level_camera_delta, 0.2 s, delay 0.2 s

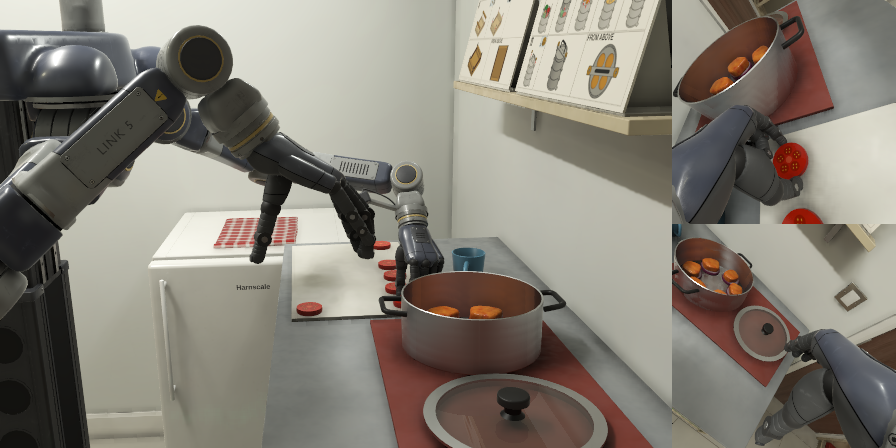R -34 219 739, 0 100 0, 98 0 22, 96, tips 15 -12 123, 21 106 124, 4 106 125, -13 107 122, -28 104 102. L 125 467 1234, -16 99 -5, -30 0 95, 29, tips 15 -16 124, 15 -76 125, 6 -44 70, -10 -40 62, -21 -39 56. Base. Camera 490, -1 25 97, 100 2 0

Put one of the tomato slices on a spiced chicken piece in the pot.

R500500500t500500500 L500494500500500500485t500497499i500504500m500500499r500499499l500499499 B500500500
